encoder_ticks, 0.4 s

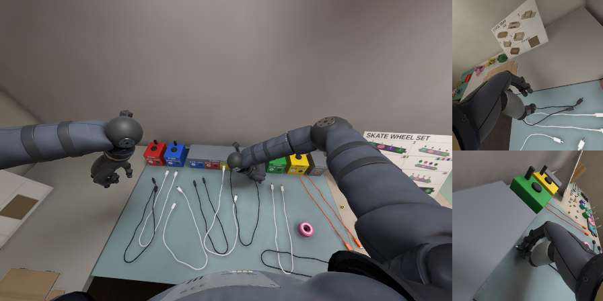R joints 79 19 -125 87 -113 87 -11, 490 -193 15, 6 0 -100, 2 -100 0, 6, tips 15 36 124, 24 57 126, 6 57 125, -10 40 58, -21 40 53. L joints 99 51 -107 122 -100 114 -10, 420 300 244, 5 1 -100, 17 -99 0, 24, tips 15 -27 124, 23 -66 125, 6 -67 125, -10 -40 66, -21 -39 60. Torso joints 773. Base. Head -7 50. Camera 127 -9 680, 64 -8 -77, -12 -99 0
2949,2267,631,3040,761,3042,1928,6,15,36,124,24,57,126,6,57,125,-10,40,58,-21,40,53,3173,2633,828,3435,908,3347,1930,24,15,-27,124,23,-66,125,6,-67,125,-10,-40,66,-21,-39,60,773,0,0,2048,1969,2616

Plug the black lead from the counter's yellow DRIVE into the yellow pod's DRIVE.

2984,2291,640,3118,774,3076,1957,0,17,54,118,22,47,122,5,49,121,-10,41,57,-21,41,52,3173,2633,828,3436,908,3347,1930,25,15,-27,124,24,-67,125,6,-67,125,-10,-40,66,-21,-38,60,773,0,0,2048,1969,2616
